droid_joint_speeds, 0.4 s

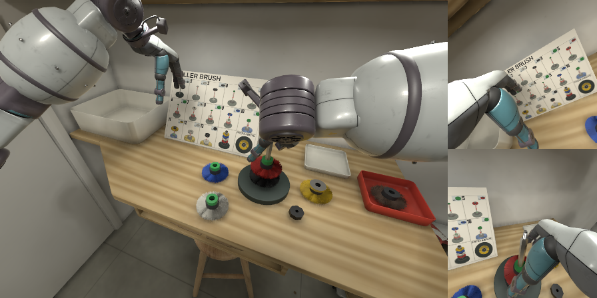R joints 140 33 -101 126 -124 94 -35, 697 -4 934, 30 30 -91, 72 -69 0, 76, tips 21 -8 153, 21 123 155, 9 53 87. L joints 106 55 -41 105 62 -95 35, 791 340 1039, 0 0 -100, -100 0 0, 119, tips 22 14 152, 30 -130 154, 6 -130 154. Torso joints 286. Camera 260 22 1249, 77 20 -60, 25 -97 0

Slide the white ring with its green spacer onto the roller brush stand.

[0.24, 0.01, 0.18, -0.07, 0.33, 0.07, -0.17, 0.37, 0.000, 0.000, 0.000, 0.000, 0.000, 0.000, 0.000, 0.002, 0.007, 0.00, 0.00, 0.00, 0.00, 0.00, 0.00, 0.00, 0.00, 0.000, 0.000, 0.000, 0.000, 0.000, 0.000, 0.000, 0.000, 0.000, 0.002]
